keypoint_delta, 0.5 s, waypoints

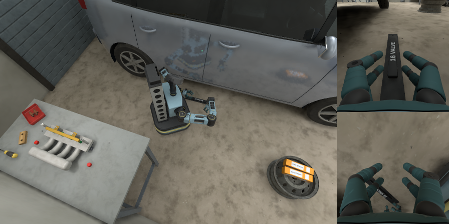R 363 1773 957, 0 100 0, -82 0 -57, 42, tips 18 -29 131, 19 29 131, -19 29 131, -19 -29 131. L 192 1879 1240, 89 33 -32, -34 1 -94, 41, tips 18 29 131, 19 -28 131, -19 -29 131, -19 29 131. Base. Camera 1950, -6 88 47, 100 6 0

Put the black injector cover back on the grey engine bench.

R500500500496500497504500502i500500500m500500500r500500500 L500502500498500496501500504t500501500i500500500m500500500r500500500 B500500496
